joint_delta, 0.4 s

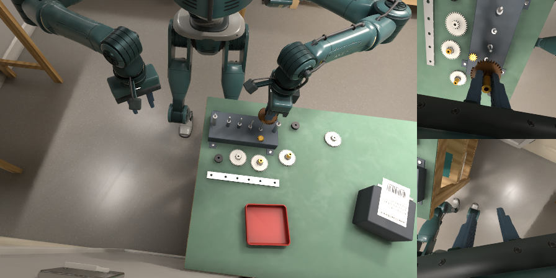R joints 98 41 -86 101 -83 97 -148, 460 -172 161, 1 0 -100, 48 -88 1, 37. L joints 99 45 -91 105 97 -93 -34, 448 186 141, 1 0 -100, -100 8 -1, 15. Torso joints 366. Base. Camera 815 -4 735, -42 3 -91, -4 100 5

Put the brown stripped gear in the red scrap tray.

L501499501498502497500495 B500500500
